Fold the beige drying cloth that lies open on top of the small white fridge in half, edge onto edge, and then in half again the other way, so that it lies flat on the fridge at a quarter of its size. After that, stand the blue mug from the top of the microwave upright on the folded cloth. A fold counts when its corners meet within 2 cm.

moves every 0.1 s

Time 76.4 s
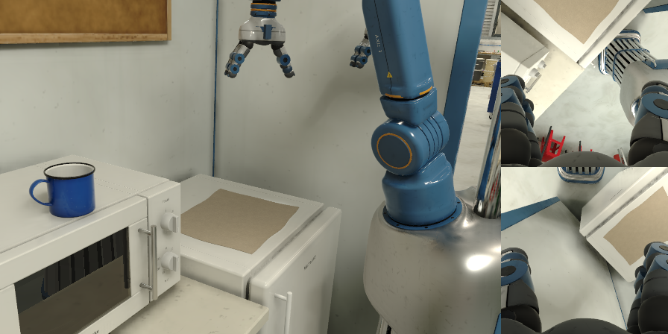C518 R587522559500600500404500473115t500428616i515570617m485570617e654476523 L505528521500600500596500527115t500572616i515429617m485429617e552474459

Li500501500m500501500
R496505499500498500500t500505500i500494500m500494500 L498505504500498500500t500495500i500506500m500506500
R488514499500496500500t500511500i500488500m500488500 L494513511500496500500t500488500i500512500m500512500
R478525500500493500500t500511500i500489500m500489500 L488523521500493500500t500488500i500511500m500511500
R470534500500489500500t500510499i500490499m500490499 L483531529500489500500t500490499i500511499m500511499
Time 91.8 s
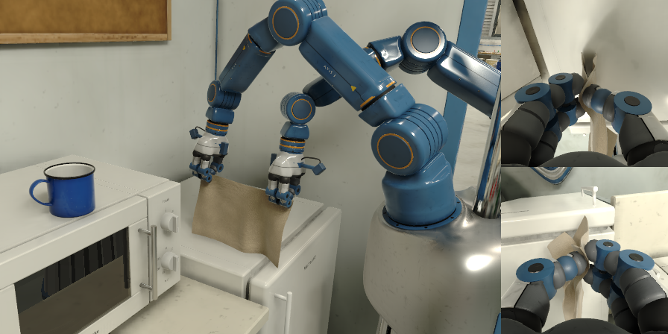C518 R524602504491599489440486421000t500490612i515509614m485509614e595512517 L474602543481598494560517579000t500509612i515491615m484491614e523499498

R519512523494500505500i500497498 L519512523495500505500t500495497
R520509525496500503500t500503498 L520508525496500504500
R521507526497500502500 L520507526497500503500
R522507527497500502500 L521507527497500502500
R521507527497500503500m500497499 L521507527497500502500
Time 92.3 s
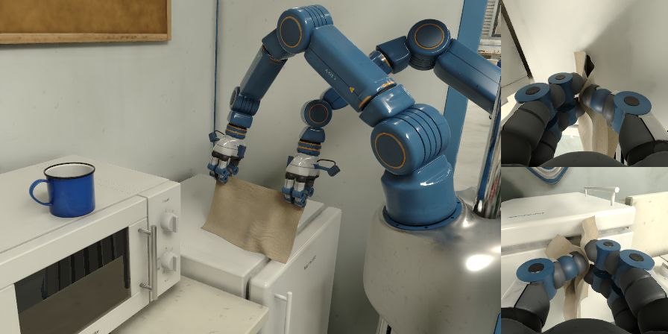C518 R535607519486597481441476423000t500490612i515509614m485509614e605510533 L485607557475596486558526577000t500509612i515490615m484491614e529504513

R520507525497500502500 L520507526497500502500t500496498i500504498
R517505521498500502500i500497499 L516506521498500502500m500503499
R512504516 L512504515498500502500
R507502508499500500500 L507502508
L502500502t500495497m501504498
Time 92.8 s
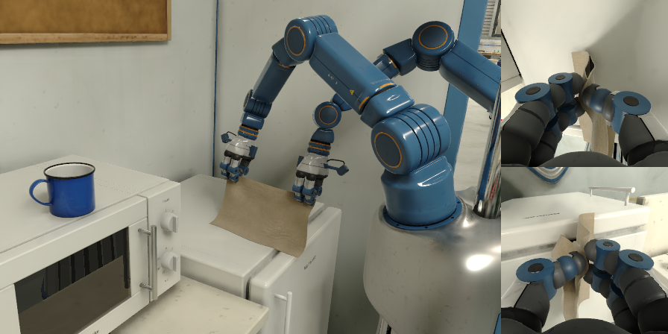C518 R541609528483596478442472424000t500490612i515509615m485508615e612511542 L491609566473595483558531576000t500510613i515490615m484491615e533509522

hold
Ri500497498
hold
hold
hold
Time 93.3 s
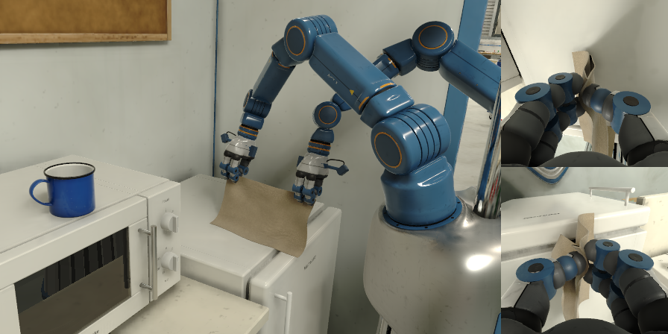C518 R541609528484596478442472424000t500490612i515509614m485509615e612511542 L491609566473595483558531576000t500509613i515490615m484491615e533509522

hold
hold
hold
hold
hold
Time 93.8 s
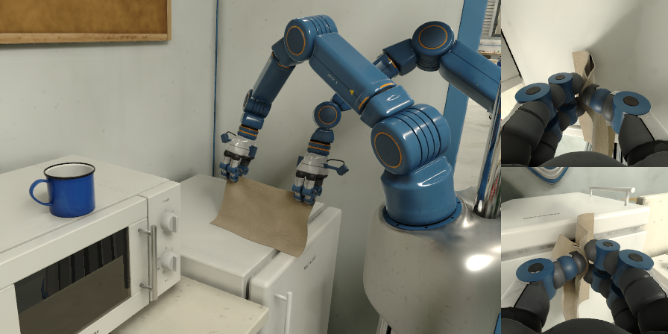C518 R541609528484596478442472424000t500490612i515509614m485509615e612511542 L491609566473595483558530576000t500509613i515490615m484491615e533509522

hold
hold
R502505506500500501500 L502505506
R504511513499500502500 L504511513499500501500
R506515518498500502500 L506514519498500502500
R507515520498500501500 L506515520498500502500
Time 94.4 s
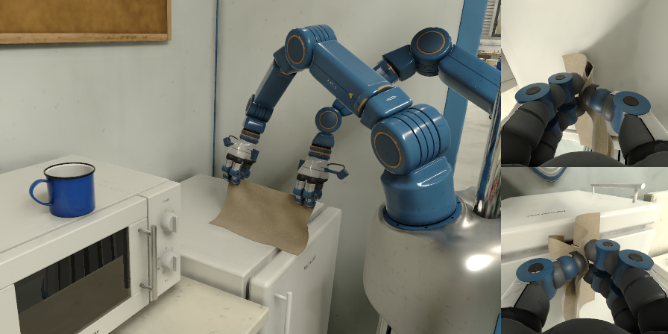C518 R542614533482595476442470424000t500490612i515509614m485508615e614515546 L493613571472594481557532575000t500509613i515490615m484491615e535514527

R507515520498500501500 L506515520498500502500
R507514519498500502500 L507514519498500502500
R507513519498500502500 L508513520498500502500
R508512520498500502500 L508513520
R508512520 L507512520499500501500
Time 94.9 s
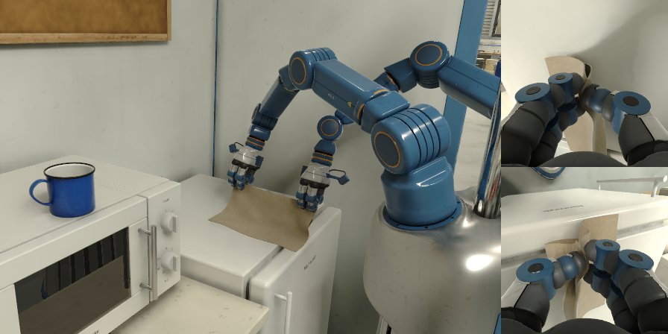C518 R546622545479594472443465425000t500490612i515509614m485508615e619523555 L496622583469592477556537574000t500509613i515490615m484491615e538527536

R508511519498500501500 L507511519498500502500
R507509516 L507509517
R506507513499500501500 L506507513499500501500
R503504507 L503503507
hold
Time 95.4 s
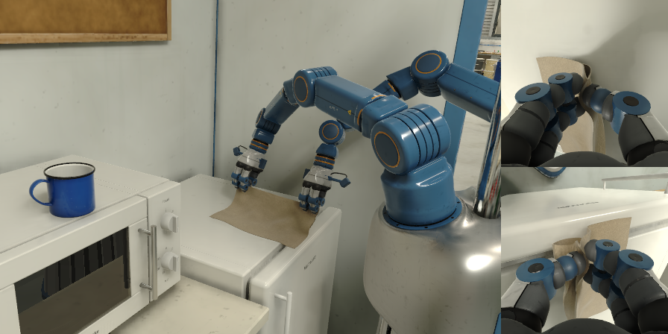C518 R549626552478593470444463426000t500490612i515509614m485508615e622529560 L499626590467591475555540573000t500509613i515490615m484491615e542539541

hold
L500500499
hold
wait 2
L499500500
hold
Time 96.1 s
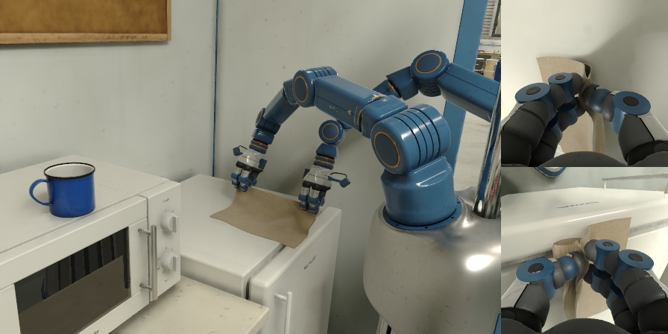C518 R549626552478593470444463426000t500490612i515509614m485508615e622529559 L499626590467591475555540573000t500509613i515490615m484491615e542539541

hold
hold
R498491494501501499500 L498491494502500499500
R495482488503501498500 L495481489503500498500
R493475484504500497500 L492474485504500497500e487465484
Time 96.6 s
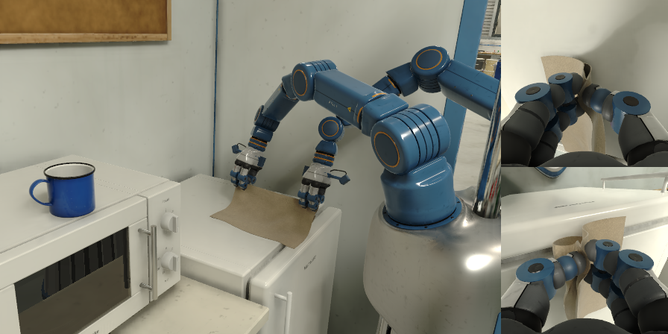C518 R548622550478594472443465426000t500490612i515509614m485508615e621525557 L498622588468592477556538574000t500509613i515490615m484491615e540533539

R492473483504499496500 L491473483504500496500e485465479
R491472483505500496500 L491472483505500496500
R491472482505500496500 L491472482505500496500
R492471481505500495500 L491471482505500496500
R492473481506500495500 L490471481506500495500
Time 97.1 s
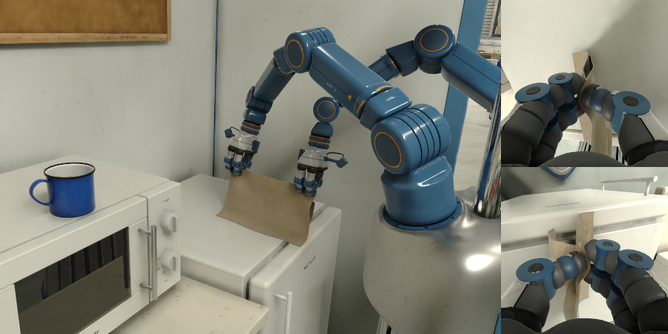C518 R543607540486597481441476423000t500490612i515509614m484508615e616512546 L493607579475596486558527577000t500509613i515490615m484491615e534514526

R490474481506500495500 L489473480506500495500
R489477479506500495500 L489476480506500495500
R488483477505500496500 L487483478504500496500
R487490475503500497500 L486490475503500497500
R486495474502500498500 L486494474503500497500
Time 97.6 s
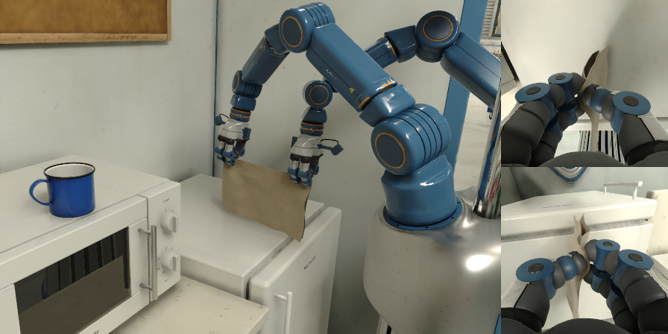C518 R537597528493599491440489421000t500490612i515509614m484508615e609505533 L487597567482598496560515579000t500509613i515490615m484491615e529502512

R486496475502500498500 L486496475503500498500
R489497478502500498500 L488497478502500498500
R491498483502500499500 L490497483
R495498491 L495498491501500499500
hold
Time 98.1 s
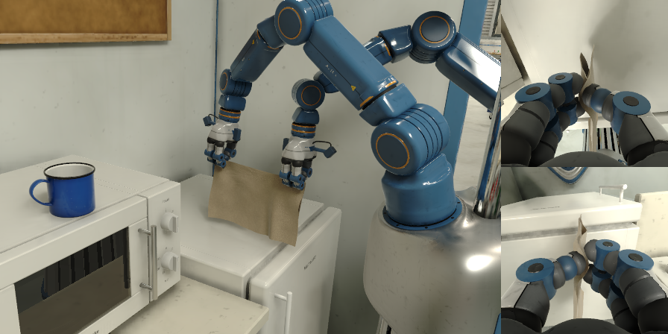C518 R532595518496600495440493421000t500490612i515508614m484508615e603506525 L482595556485599499561510579000t500509613i515490615m484491615e526499503

L500500500
R501500500
hold
hold
hold
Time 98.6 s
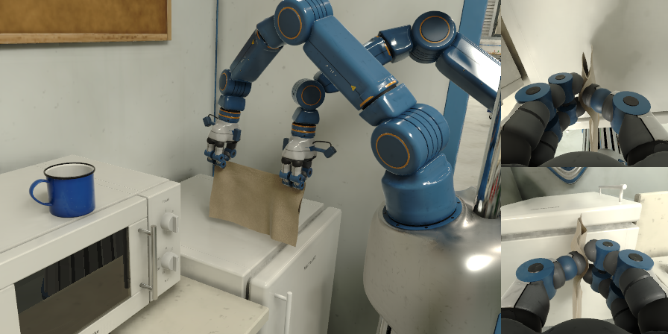C518 R532595518496600495439493421000t500490612i515508614m484508615e603506525 L482595556485599500561509579000t500509613i515490615m484491615e526499503

hold
hold
hold
hold
hold
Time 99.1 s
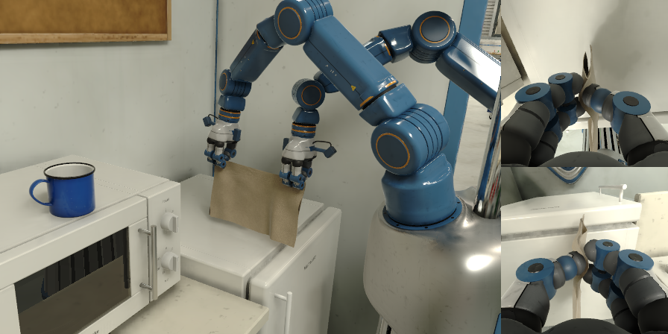C518 R532595518496600494439493421000t500490612i515508614m484508615e603506525 L482595556485599499561509579000t500509613i515490615m484491615e526499503

hold
hold
hold
R505507505498500501500 L505506506498499502500
R511514512497500503500 L510514513496499503500
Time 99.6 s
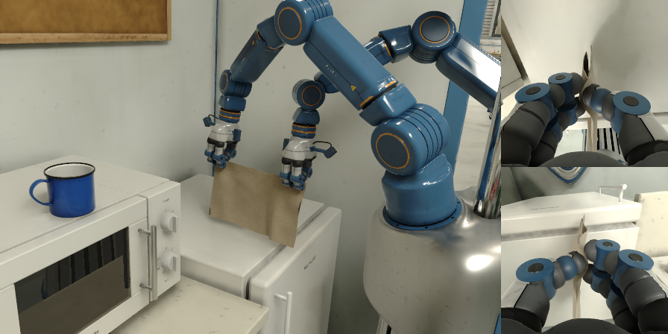C518 R533596519495600493440492421000t500490612i515508614m484508615e604506526 L483596557484599498560511579000t500509613i515490615m484491615e527499505

R515518519496500504500 L515519519496500504500
R517520522495500504500 L517520521496500504500e507515524
R518520521495500503500 L518519521495500504500
R518519521496500503500 L518519521495500504500
R519518522496500504500 L518518523496500504500
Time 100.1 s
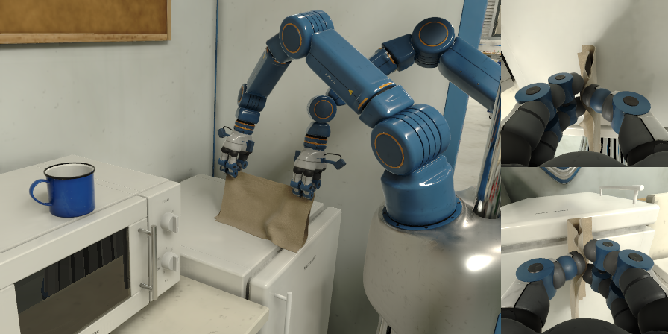C518 R541607530489598485440481422000t500490612i515508614m484508615e611509539 L491607569478597489559522578000t500509613i515490615m484491615e531508519

R519518522496500504500 L518519523496500503500
R518519521496500504500 L518520521496500503500
R517521520495500504500 L517521520496500504500
R516523519495500504500 L516522520495500505500
R517524519494500504500 L516524519495501505500
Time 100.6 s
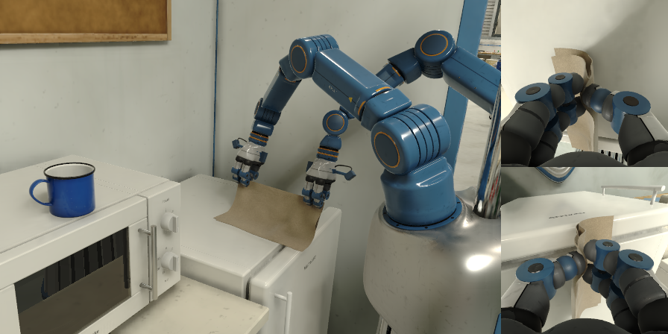C518 R550617542482596477442471424000t500490612i515508614m484508615e620517553 L500617580472594482557531576000t500509613i515490615m484491615e539522533

R516524519494500504500 L516524518495501505500
R515524518495500505500 L515524518495500505500
R515522517496500504500 L515522518495500504500
R515520517496501503500 L514520516496500503500
R513517516 L513517515
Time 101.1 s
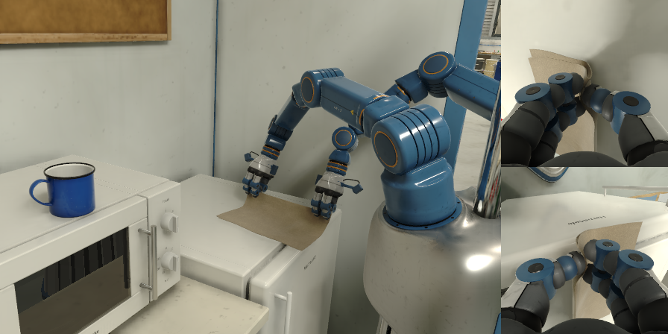C518 R558631553475591467445458428000t500490612i515508614m484508615e631531565 L508631591464589472554544571000t500509613i515490615m484491615e548542544

R512514514 L511514514
R511511512 L510511513
R509509510 L508509510
R505505506 L505505506
hold
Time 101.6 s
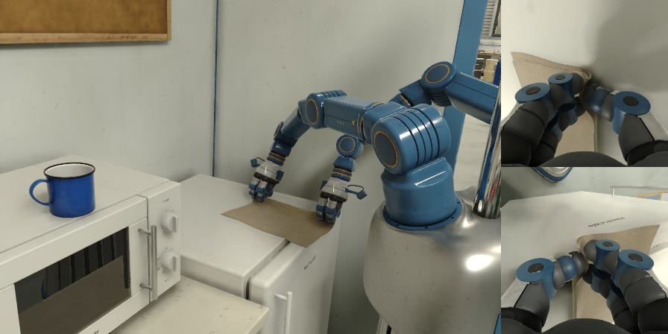C518 R563637560474591466445458428000t500490612i515508614m484508615e634537567 L513637598464589472554545571000t500509613i515490615m484491615e552554546

hold
hold
hold
hold
Rt500502499i500499499m500499499 Lt500497498i501503498m500503498
Rt500495501i500505501m500505501 Lt500504500i501496500m500496500
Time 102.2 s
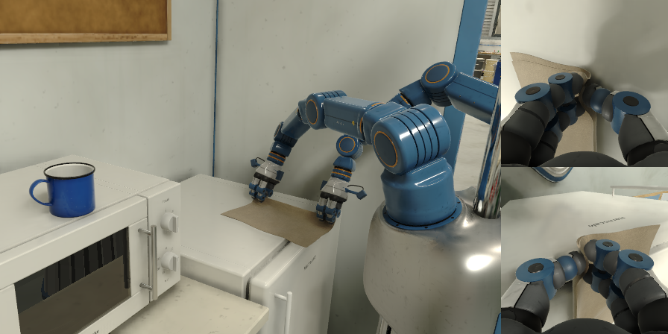C518 R563637560474591466445458428000t500490612i515509614m484508615e634537567 L513637598464589472554545571000t500509613i515490615m484491615e552554546

Rt500488504i500512503m500513503 Lt500513503i500489502m500488502
Rt500486504i500514503m500515503 Lt500515503i500487502m501486502
Li500489502
hold
hold
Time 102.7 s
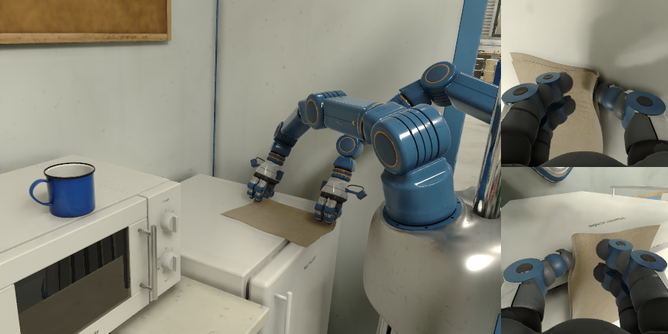C518 R563637559474591466445458428023t500476616i515522617m484522617e634537567 L513637598464589472554545571022t500523616i515478617m485478617e552554546

Lt500502500
hold
Lt500502500
Lt500502501
Lt500502501
Lt500502501
R504498503502500498500t500495500i500505500m500505500 L504499504502500498500t500506501i500497500m500497500
R509496510507500495500t500489500i500511500m500510500 L509496511506500495500
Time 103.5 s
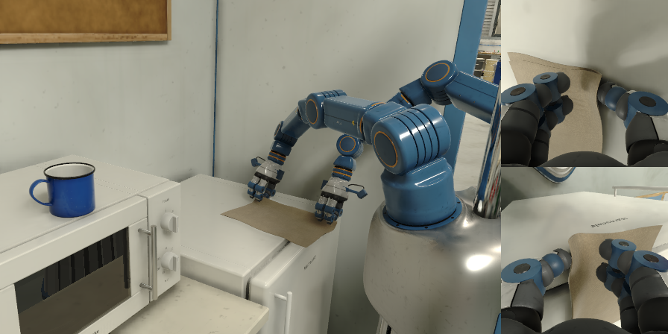C518 R564637561476592469444461427029t500473616i515525617m484525618e634536567 L514637599466590474555542572028t500526616i515476617m485476617e552554546

R512489515511499492500t500484500i500516500m500515500 L512489514510500492500t500507501i500497500
R512479514513499490500t500482500i500519500m500518500 L511478514513500490500t500502500
R506469510513497490500t500483500i500517500m500517500 L507468507514496489500t500499500
R498462507513491491500 L500463496513490490500e476449481
R491464507511483494500 L493467487510482492500
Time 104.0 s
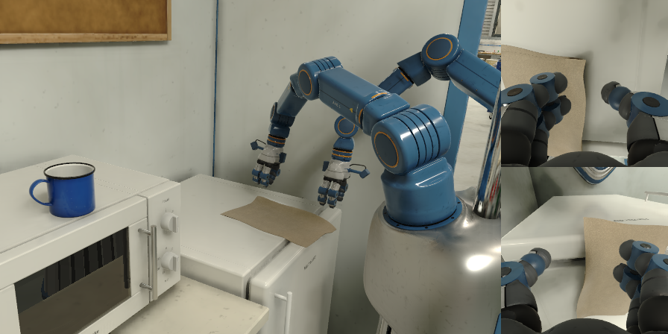C518 R567622567493599491448489415071t500452617i515545618m484545618e627518558 L517622602483598494551514585033t500529616i515474617m485474617e544534541

R485474509507475497500t500497499 L489479482507475494500
R483483512504471500500 L488489480505471495500
R483488513503469501500 L487493479503469496500
R482489512503469501500 L487494477502469497500
R481490510503469501500 L488495477502469496500e500484492
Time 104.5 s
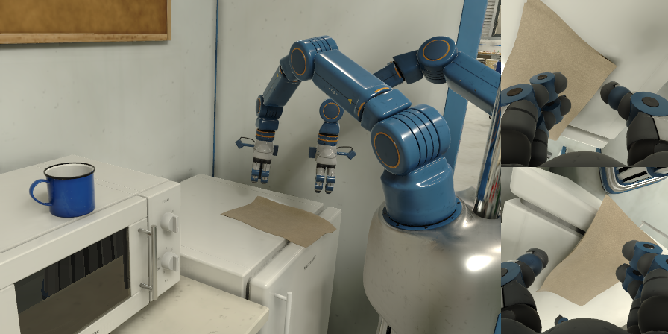C518 R558614573496600495496495400075t500450616i515547618m484547618e624520557 L512617592492600496504504600032t500528616i515474617m485474617e538521532

R480490509502469501500 L487495477502469496500e506484495
R480491509502469501500 L488494478502469497500e508485497
R479493508502469501500 L488494478502469497500e508486497
R477493506501469501500 L487495478503470497500e511489499
R477494505501471501500 L488495479503471497500e515492503
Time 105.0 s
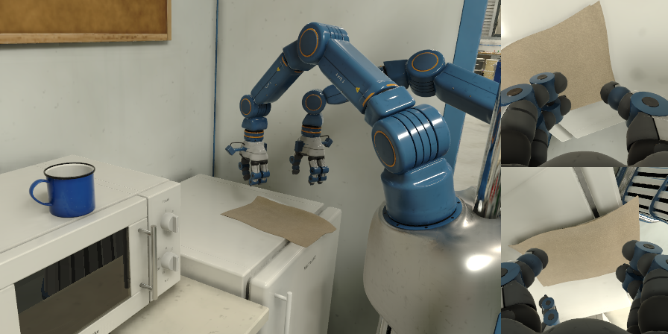C518 R545609577497600496557499418075t500450616i515547618m484548618e617529556 L504614578501600500443500582032t500528616i515474617m485474617e542513531

R479496504500473501500 L490495481502473497500e515495504
R483496503500478500500 L492495485502479497500e512497504
R488498501501484500500 L494497489501485498500e509500504
R492498500501491501500 L496498493500491499500e506500503
R497500500500497500500 L499499497500496500500
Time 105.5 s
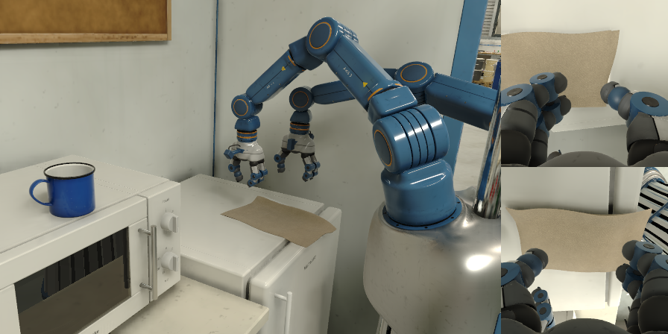C518 R538608578498600495579499439075t500450616i515547618m484548618e609537552 L501612571504600503421501561032t500528616i515474617m485474617e548511533

R500500500500499500500
hold
R500499500
hold
hold
hold
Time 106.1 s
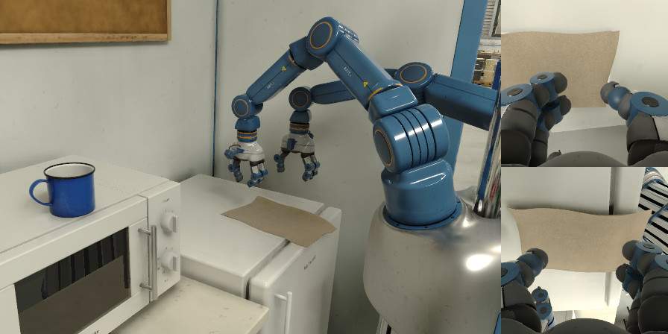C518 R538608578498600495580499440075t500450616i515547618m484548618e609537552 L501613572504600503421501561032t500528616i515474617m485474617e548511533

L500509499e502508505
L499520498e504516511
L498529498499500501500e505524515
L498534497498500502500e503526514
L498535497e498525510
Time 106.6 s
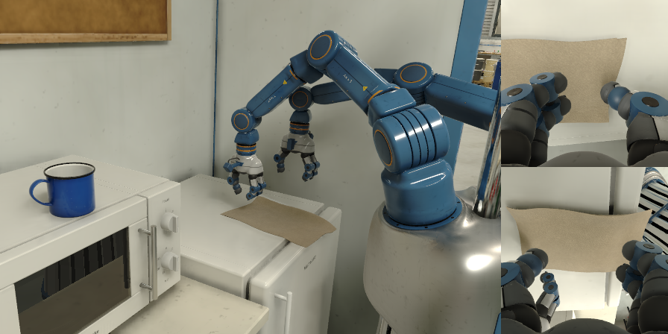C518 R538608578498600495580499439075t500450616i515547618m484548618e609537552 L500622571503600502421501561032t500528616i515474617m485474617e550521539

L499532498500500501500
L500526499
L500520500
L500515499
L500511499
